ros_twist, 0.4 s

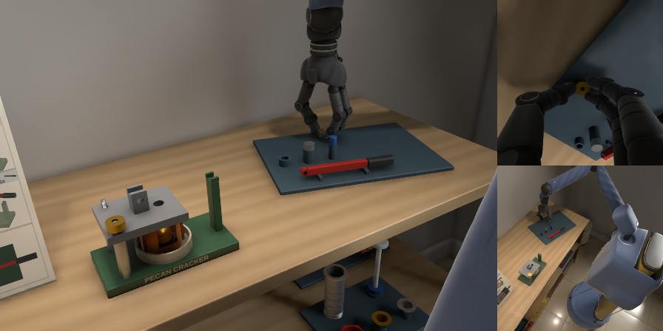R 771 -160 38, -1 0 -100, -92 -39 1, 15, tips 0 -18 175, 15 20 177, -15 19 177. Camera -75 464 481, 79 -40 -46, -47 -88 -4

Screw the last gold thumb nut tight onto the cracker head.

twist: {linear: {x: -0.039, y: 0.117, z: 0.115}, angular: {x: 0.00, y: 0.00, z: -0.03}}
gripper: {position: 0.000}
thumb: {thumb_x: 0.000, thumb_y: 0.000, thumb_z: 0.000}
index: {index_x: 0.000, index_y: 0.000, index_z: 0.000}
middle: {middle_x: 0.000, middle_y: 0.000, middle_z: 0.000}
